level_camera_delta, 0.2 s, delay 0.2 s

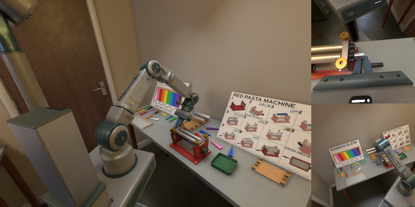R 71 512 789, -58 71 -41, -59 -1 81, 7. Base. Camera 1371, -5 38 92, 99 13 0

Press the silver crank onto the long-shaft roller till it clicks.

R502501498499499499493 B500500499
